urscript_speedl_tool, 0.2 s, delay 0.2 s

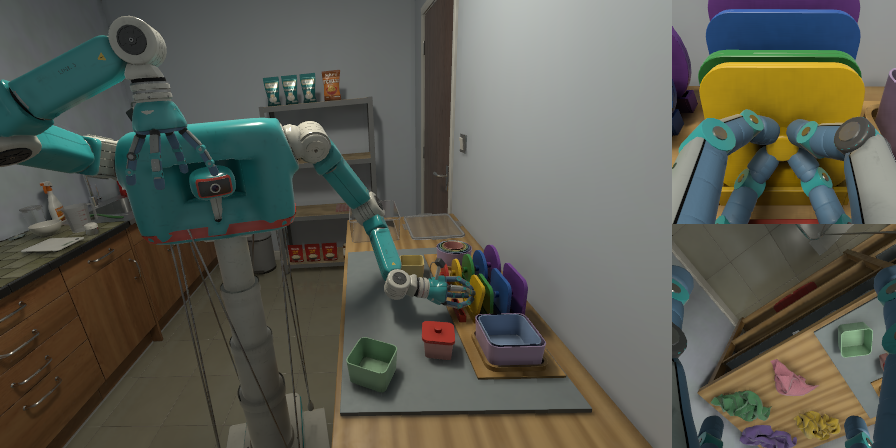R -308 99 607, 0 100 0, 99 0 15, 126, tips 0 -73 123, 72 0 123, 0 72 123, -72 0 123. L 343 558 848, 98 20 -6, 10 -70 -71, 12, tips 0 12 122, 13 0 122, 0 -14 122, -13 0 122. Base. Camera 1485, -3 34 94, 100 9 0

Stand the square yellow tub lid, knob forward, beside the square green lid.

speedl(in_tool([0.000, 0.000, 0.000, 0.00, 0.00, 0.00]), a=5) # right
rq_move(0) # right
set_thumb([0.000, 0.000, 0.000]) # right
set_index([0.000, 0.000, 0.000]) # right
set_middle([0.000, 0.000, 0.000]) # right
set_ring([0.000, 0.000, 0.000]) # right
speedl(in_tool([0.000, 0.000, 0.000, 0.00, 0.00, 0.00]), a=5) # left
rq_move(255) # left
set_thumb([0.000, 0.025, 0.027]) # left
set_index([0.036, 0.000, 0.045]) # left
set_middle([0.000, -0.035, 0.037]) # left
set_ring([-0.036, 0.000, 0.045]) # left
set_base([0.000, 0.000, 0.00])
